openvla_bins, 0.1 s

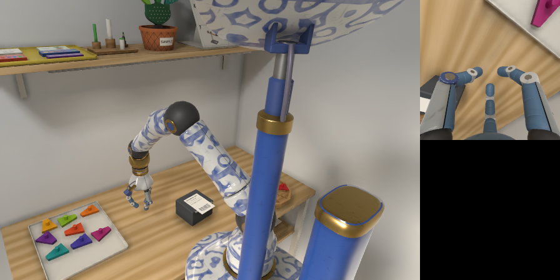R -267 255 1156, -4 90 44, -65 -36 67, 32, tips 0 -24 146, 21 12 147, -21 12 146. Base. Camera 856, 5 -89 -44

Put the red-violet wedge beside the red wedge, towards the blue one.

108 135 120 127 138 134 59 128 128 128 128 128 128 128 128 128 128 128 128
